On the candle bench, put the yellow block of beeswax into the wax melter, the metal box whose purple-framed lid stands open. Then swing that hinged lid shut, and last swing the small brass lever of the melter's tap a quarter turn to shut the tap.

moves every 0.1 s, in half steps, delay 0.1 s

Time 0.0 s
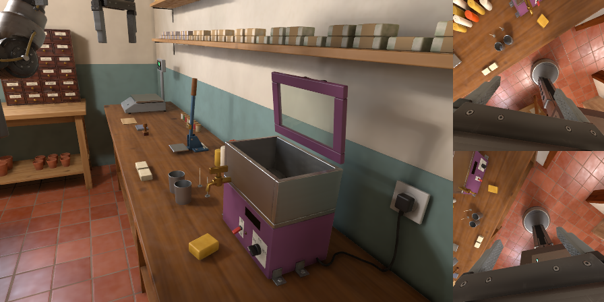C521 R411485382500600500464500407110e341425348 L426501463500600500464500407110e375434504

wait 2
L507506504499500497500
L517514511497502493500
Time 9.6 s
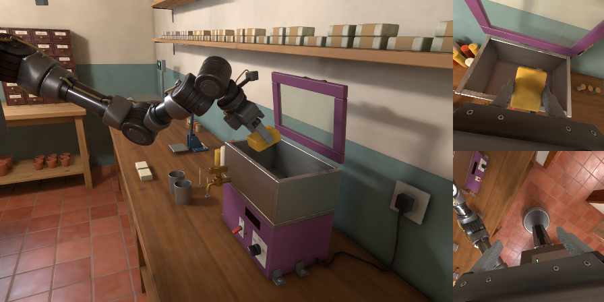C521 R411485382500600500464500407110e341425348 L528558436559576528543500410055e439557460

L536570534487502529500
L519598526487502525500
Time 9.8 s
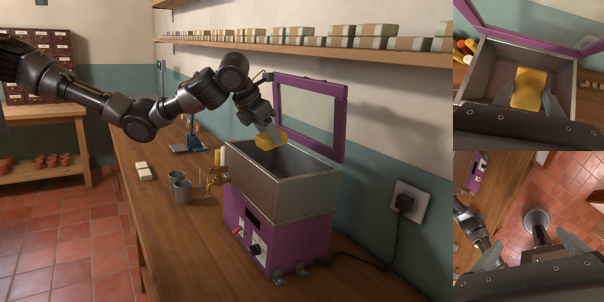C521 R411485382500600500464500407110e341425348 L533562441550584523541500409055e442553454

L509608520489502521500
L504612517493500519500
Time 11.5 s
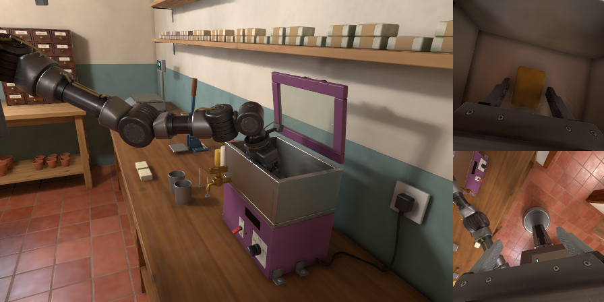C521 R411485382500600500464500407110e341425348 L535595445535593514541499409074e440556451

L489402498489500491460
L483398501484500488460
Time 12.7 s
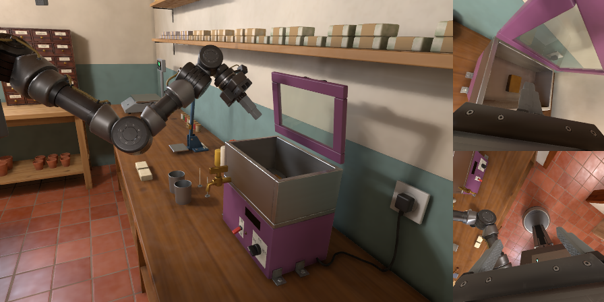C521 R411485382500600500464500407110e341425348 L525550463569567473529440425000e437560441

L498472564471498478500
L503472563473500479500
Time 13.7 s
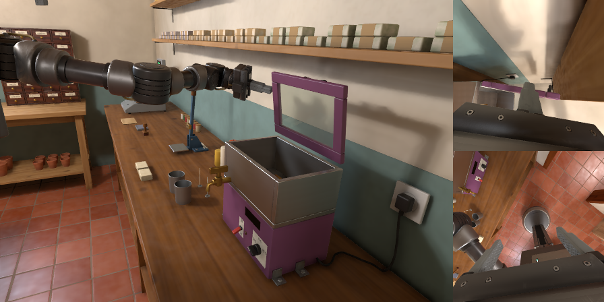C521 R411485382500600500464500407110e341425348 L540535492587513453496406466000e450525453

L543504465500498500500
L525504475
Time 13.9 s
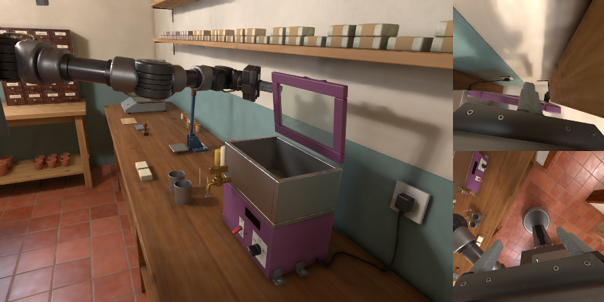C521 R411485383500600500464500407110e341425348 L547534490587510453494405469000e450523455

L510502487
hold
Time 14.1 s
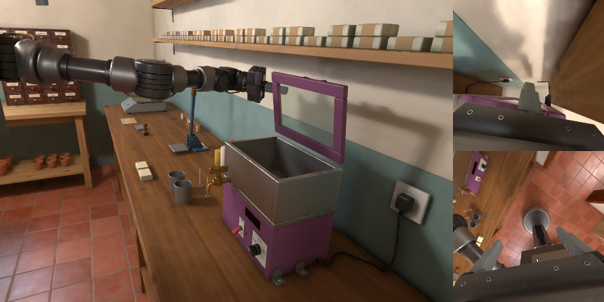C521 R411485382500600500464500407110e341425348 L550535487588510453494405468000e450523455

hold
hold
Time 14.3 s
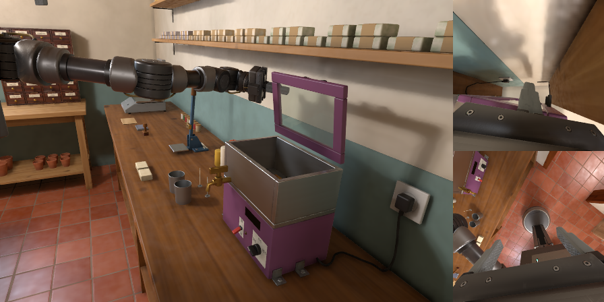C521 R411485382500600500464500407110e341425348 L551535486588510453494405468000e450524455

L497500493
L490500486
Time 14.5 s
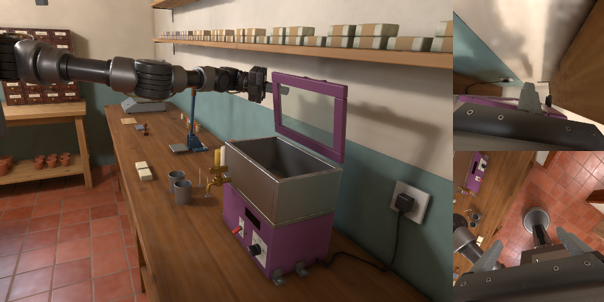C521 R411485382500600500464500407110e341425348 L551535487588510453494405468000e450524454

L471500478503500502500
L452502471508500503500
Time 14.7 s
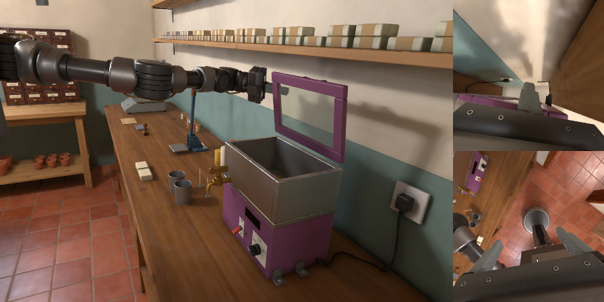C521 R411485382500600500464500407110e341425348 L550535485588511453495405468000e450524452

L434504462516498508500
L422506459526498511500
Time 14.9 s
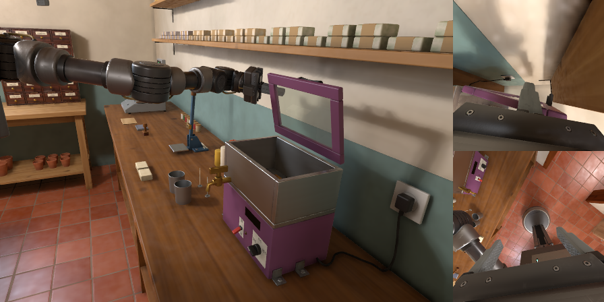C521 R411485383500600500464500407110e341425348 L545536484588513454496406466000e449525446

L417514456533498516500
L417524456534498517500
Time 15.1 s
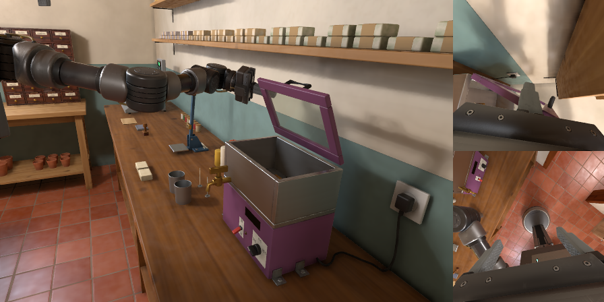C521 R411485383500600500464500407110e341425348 L538537480588521457500409458000e447530437

L422538459534498514500
L429550463533498516500
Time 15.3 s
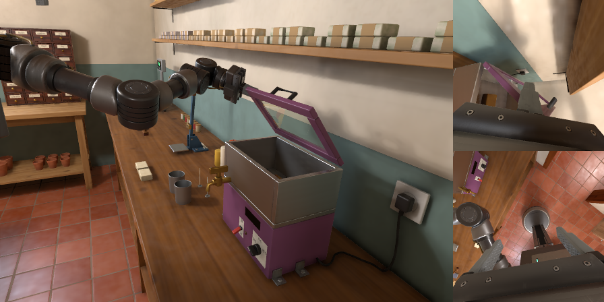C521 R411485382500600500464500407110e341425348 L529539477587531462507416446000e444539431

R498500499 L436558467533498516500e448598477
L444560473531498514500e447592491
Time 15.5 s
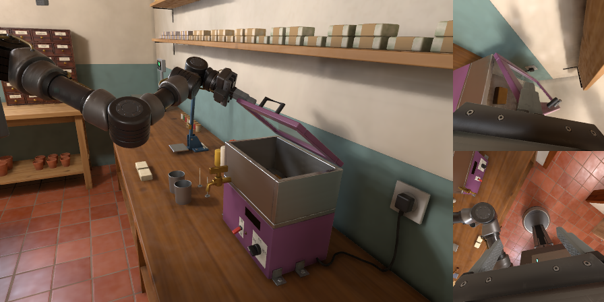C521 R411485382500600500464500407110e341425348 L521544473585540468512424436000e439550427

L455556482528498512500e450584502
L465552488523498512500e455574512
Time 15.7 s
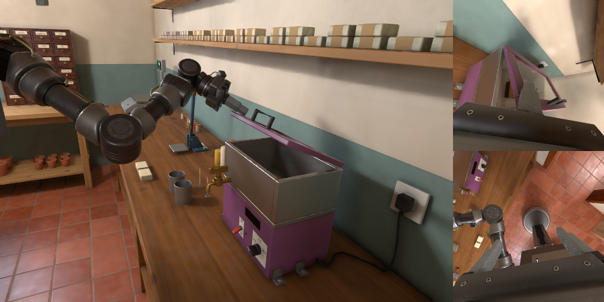C521 R411485382500600500464500407110e341425348 L515551470583548474517433428000e433560426

L475544491517498511500
L483538494512498507500
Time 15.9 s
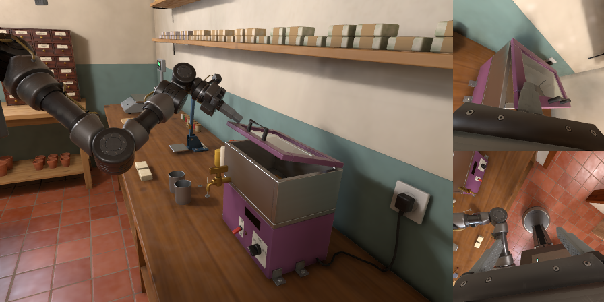C521 R411485382500600500464500407110e341425348 L512556468582554479520440422000e428568427

L489530495510500504500
R499500497 L492524497
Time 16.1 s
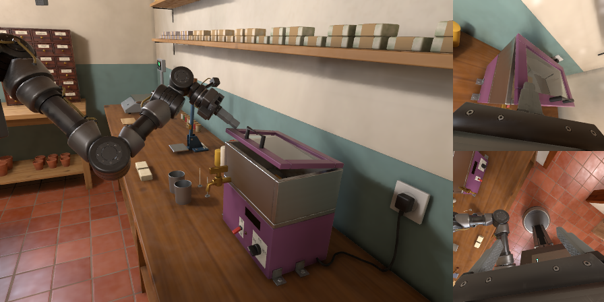C521 R411485382500600500464500407110e341425348 L510560468580557483522445420000e424573429

L495518497502500501500
L497514498
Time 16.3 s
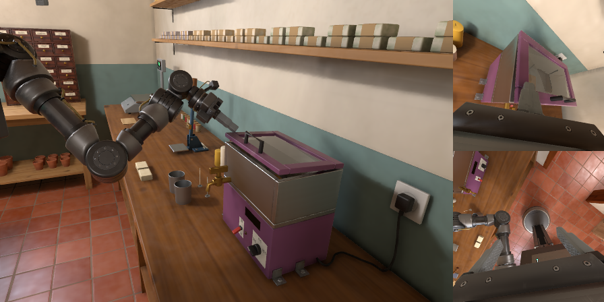C521 R411485382500600500464500407110e341425348 L509563468580558484522447418000e422575429

L498510499
L499510502
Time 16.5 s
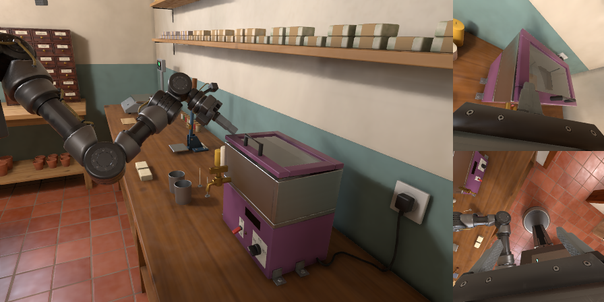C521 R411485382500600500464500407110e341425348 L509564467580558485523447418000e421576428

L499508502
L500508500
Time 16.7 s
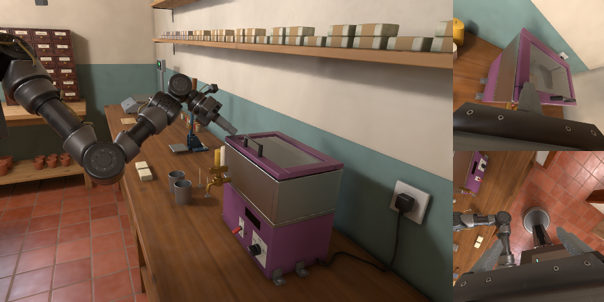C521 R411485382500600500464500407110e341425348 L509566467580558484523447418000e421576428

L500508500
L500508500
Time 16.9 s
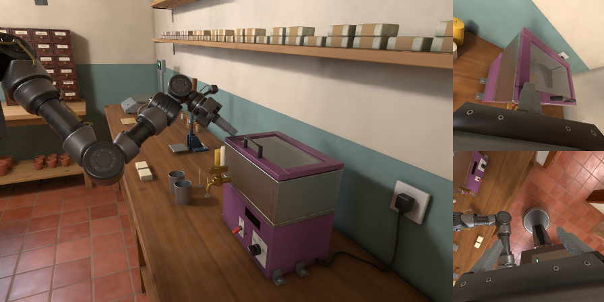C521 R411485382500600500464500407110e341425348 L509566467580558484523447418000e421576428

L500510500
R502500501
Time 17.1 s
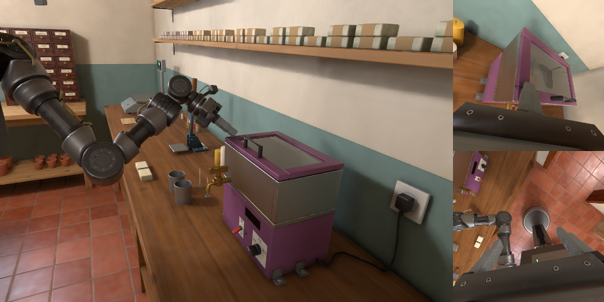C521 R411485382500600500464500407110e341425348 L509566467580558485522447418000e421576427

hold
hold
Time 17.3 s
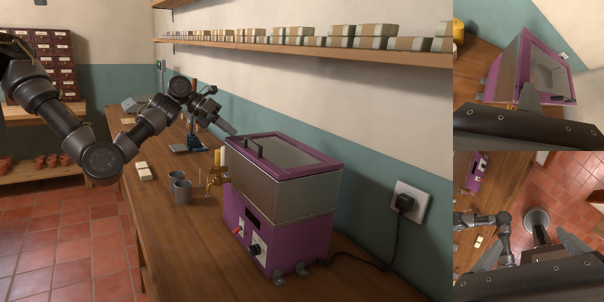C521 R411485382500600500464500407110e341425348 L509566467580557485522447418000e421576427

L495498497502500504500
L487488490504500505500
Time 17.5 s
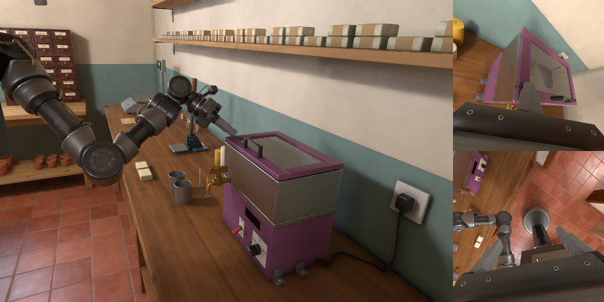C521 R411485382500600500464500407110e341425348 L509566467580557485522447418000e421576427

L470480472511498509500
L456474454518498509500
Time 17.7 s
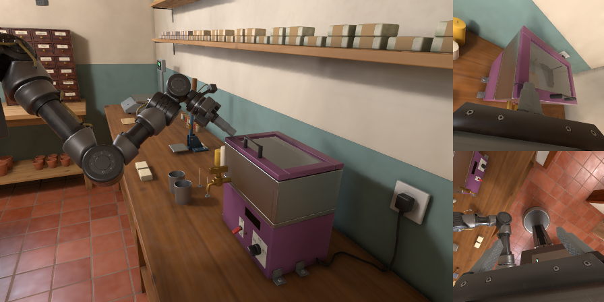C521 R411485382500600500464500407110e341425348 L507565466579560486524449417000e420578429

L449500438523498512500
L454528429524498510500
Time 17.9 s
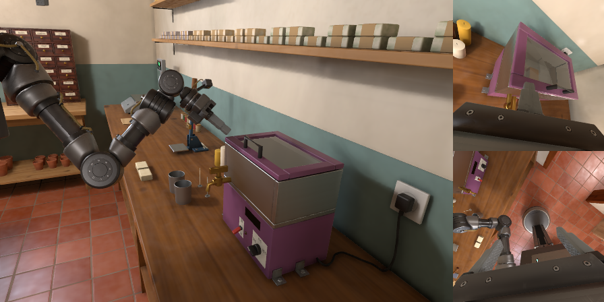C521 R411485382500600500464500407110e341425348 L502563460577564492527457414000e416584435

L467554428523498509500
L480570434518498509500
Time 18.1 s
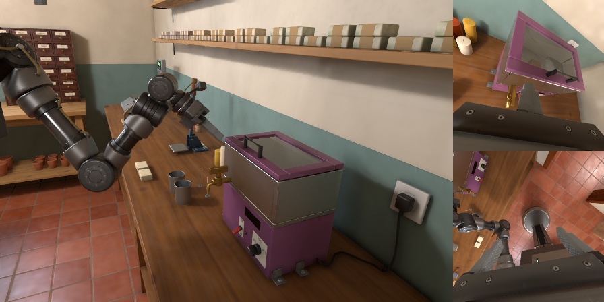C521 R411485382500600500464500407110e341425348 L497567453574567499529466411000e411590445

L486580447515500509500
L489578460510500506500
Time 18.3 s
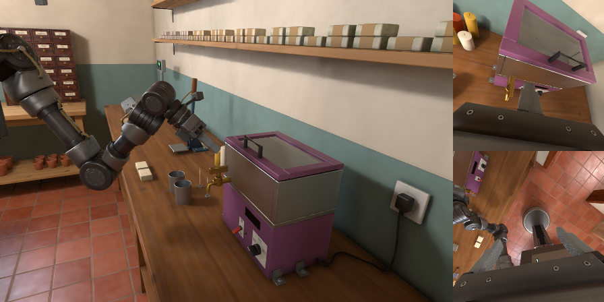C521 R411485382500600500464500407110e341425348 L495575446572569505532474409000e406593456

L493570477505502503500
L495562492502502501500
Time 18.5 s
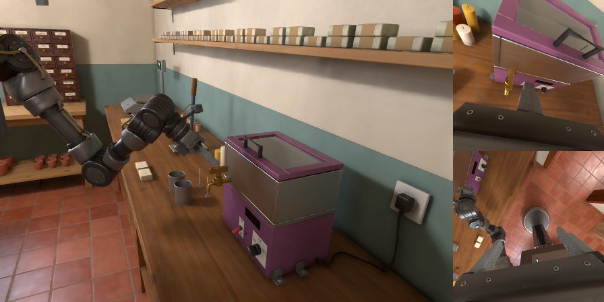C521 R411485382500600500464500407110e341425348 L494583443570570508532478408000e404594464

L497544498
L499528502
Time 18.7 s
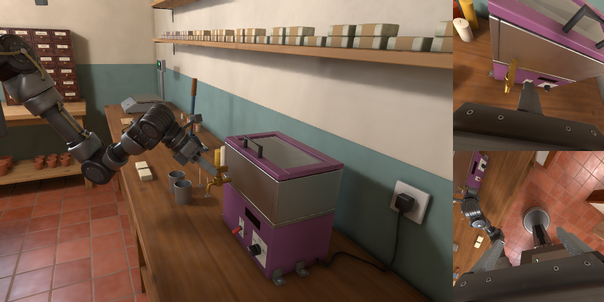C521 R411485382500600500464500407110e341425348 L494589442570571508532479408000e401595469

L499512502
hold
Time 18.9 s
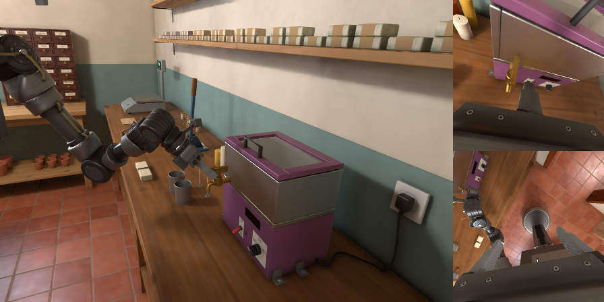C521 R411485382500600500464500407110e341425348 L494592443570571508532478408000e400595471

hold
hold
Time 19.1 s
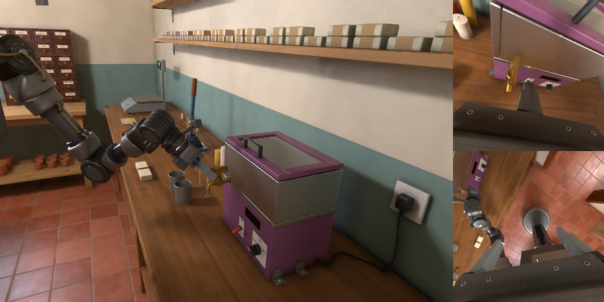C521 R411485382500600500464500407110e341425348 L493592443570571507532478408000e400596471

L500500500
hold
L499500502
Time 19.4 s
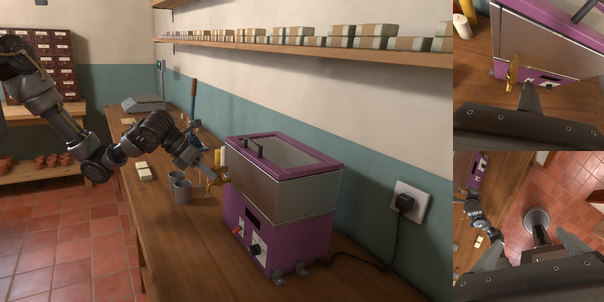C521 R411485382500600500464500407110e341425348 L493592442570571507532478408000e400596471

L497500505
L493500512
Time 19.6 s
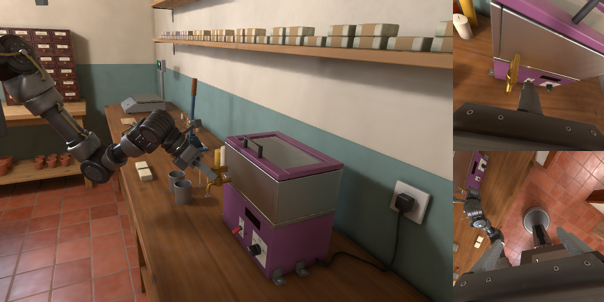C521 R411485382500600500464500407110e341425348 L493592443570571507532478408000e400596471

L487498520
L486498527
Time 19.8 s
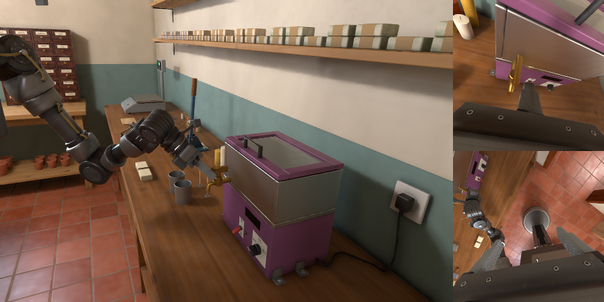C521 R411485382500600500464500407110e341425348 L492592444570571507532478408000e398596471

L484500533
L487502539
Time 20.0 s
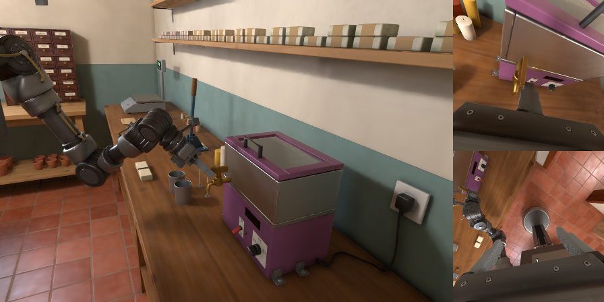C521 R411485382500600500464500407110e341425348 L491592447571570507531478408000e396598470

L492502544
L499502544
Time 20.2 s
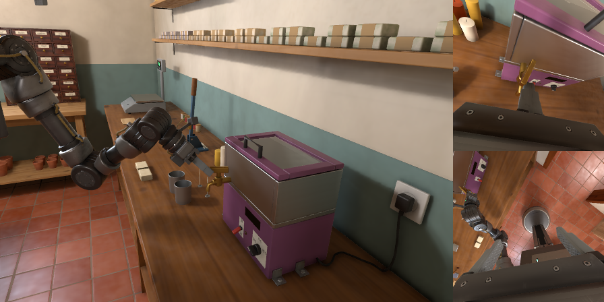C521 R411485381500600500464500407110e341425348 L490592449571570506530478407000e394599467

L505500545
L511500542
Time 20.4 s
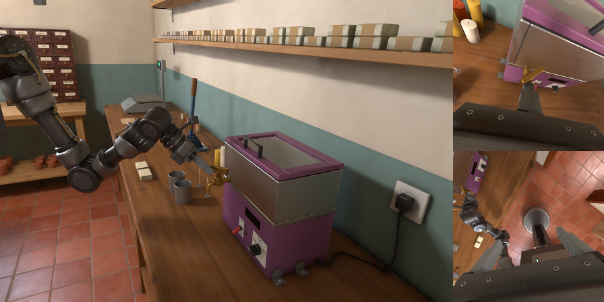C521 R411485381500600500464500407110e341425348 L491592452571570506530478407000e392600464

L513500536
L514500527
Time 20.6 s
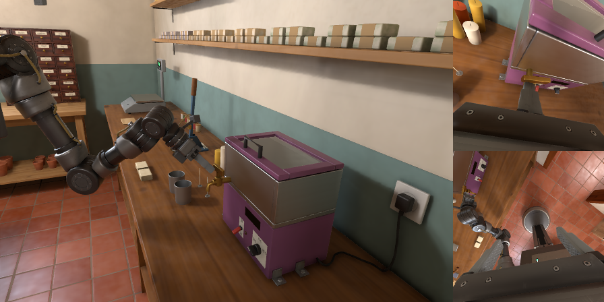C521 R411485381500600500464500407110e341425348 L491592455571571506530478407000e392600462

L514500523
L519500519
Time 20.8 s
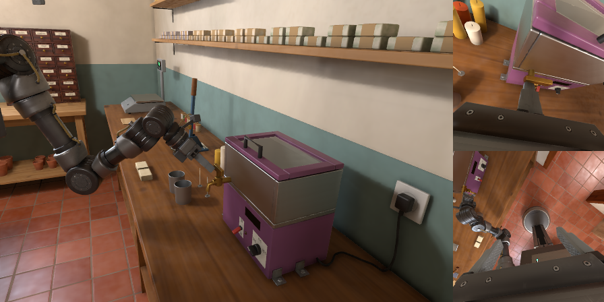C521 R410485381500600500464500407110e341425349 L491592456570571506530478407000e393600461

hold
L519502519
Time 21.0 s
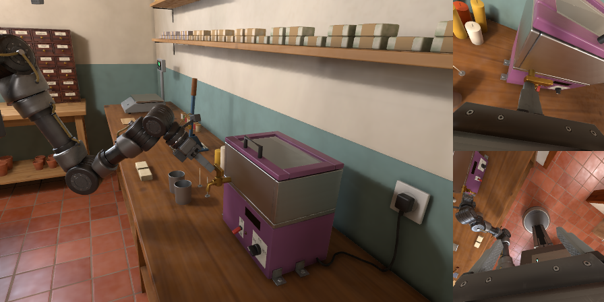C521 R410485381500600500464500407110e341425349 L491592456570572506531478407000e393600460

hold
R507502507
L514500516
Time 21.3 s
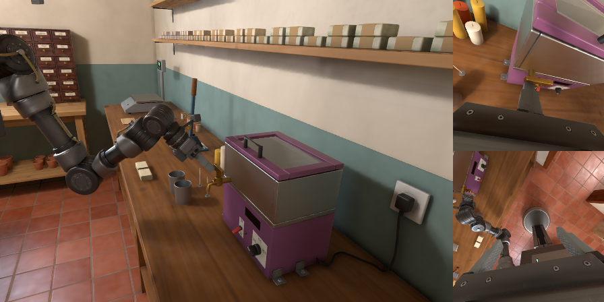C521 R410485381500600500464500407110e341425348 L491592456570572506531478407000e393600460

L506500513
L488494504501496498540
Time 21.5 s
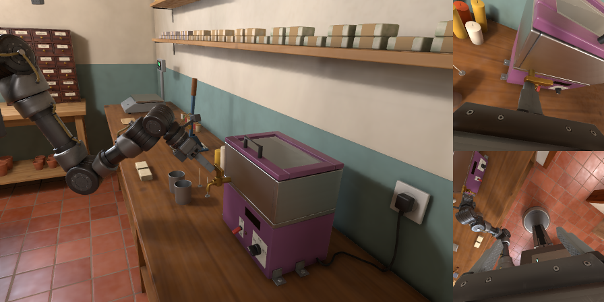C521 R410485381500600500464500407110e341425348 L491592456570571506531478407000e393600461

L461484490501496498540e479506511
L434472473501498498540
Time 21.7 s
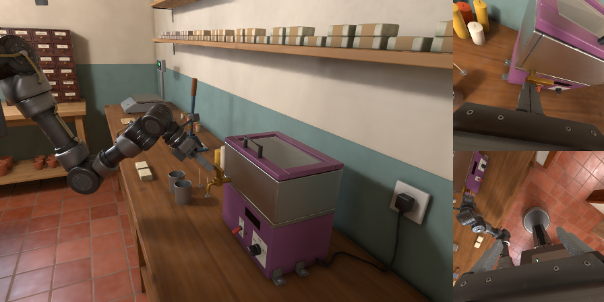C521 R411485382500600500464500407110e341425348 L489591456570571507532478408008e393600462

R495498497 L419460464501500498540
L416454460501500498540
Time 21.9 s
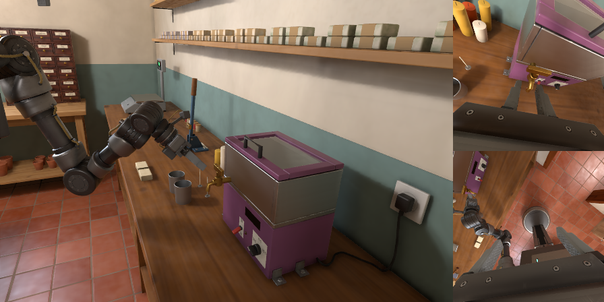C521 R411485383500600500464500407110e341425348 L482588453570571508532478408036e389601461

L421456461500500500540
L436466470501500503540
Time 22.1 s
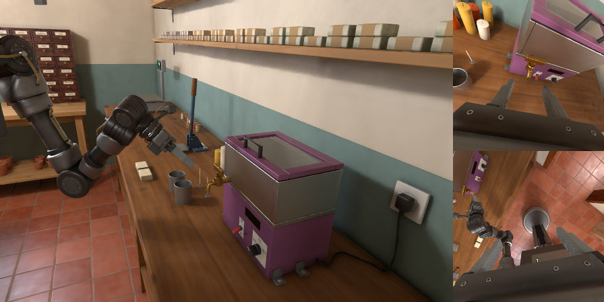C521 R410485382500600500464500407110e341425348 L472582449571570508532478408065e387602459

L459478482499500502538
L479488489
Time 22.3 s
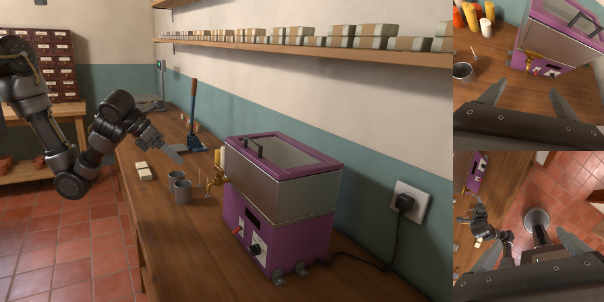C521 R411485382500600500464500407110e341425348 L466579446570571508532478408094e386603457

R498500499 L490494494
hold
